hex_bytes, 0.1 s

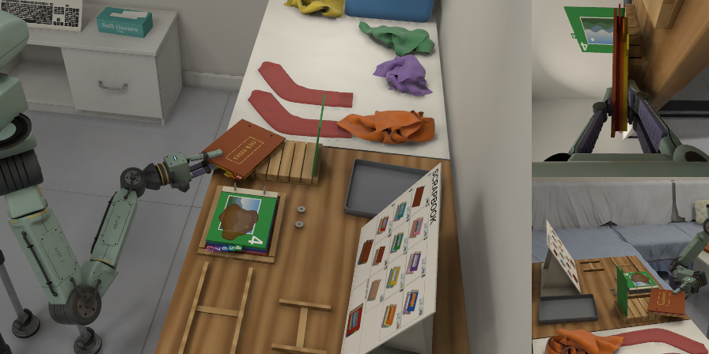R -124 1151 1333, 90 0 44, 0 100 0, 18. Base. Camera 1191, 1 68 74, 100 -1 0

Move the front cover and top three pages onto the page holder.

7FB805801800800800FFF800800800
